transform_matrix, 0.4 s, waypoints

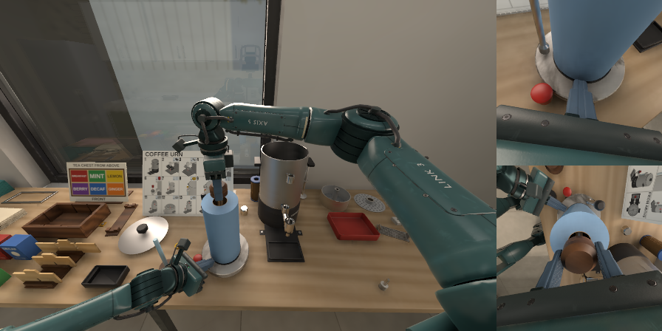R 493 -35 298, 0 0 -100, 100 -9 0, 49. L 449 23 35, 48 -62 -62, -79 -61 -1, 0. Base. Camera 115 -23 591, 84 -22 -50, -25 -97 0
right matrix: 0.087 0.996 0.003 0.493 0.996 -0.087 -0.002 -0.035 -0.002 0.004 -1.000 0.298; gripper: 0.049
left matrix: 0.377 -0.793 0.479 0.449 -0.497 -0.609 -0.618 0.023 0.782 -0.005 -0.624 0.035; gripper: 0.000
base: 0.000 0.000 0.000

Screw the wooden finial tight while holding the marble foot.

right matrix: 0.820 0.572 0.001 0.494 0.572 -0.820 -0.004 -0.035 -0.002 0.004 -1.000 0.297; gripper: 0.040
left matrix: 0.389 -0.791 0.471 0.448 -0.510 -0.611 -0.605 0.025 0.767 -0.005 -0.642 0.026
